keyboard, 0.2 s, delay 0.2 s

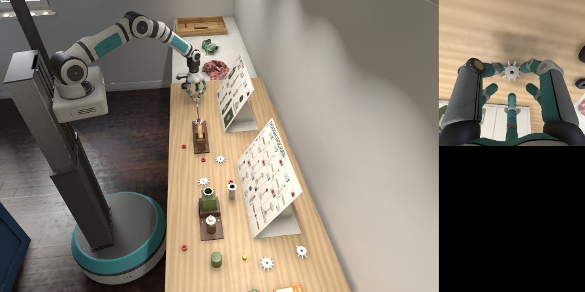R -161 1000 1603, 0 100 1, 65 0 76, 59, tips 0 -38 147, 36 -12 147, 22 30 146, -22 30 146, -36 -11 147. Base. Camera 1059, -1 67 74, 100 2 0

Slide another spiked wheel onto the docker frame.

> f13 x5 thumb 0 2 -1 index -3 1 -1 middle -1 -3 -1 ring 1 -2 0 little 3 1 -1
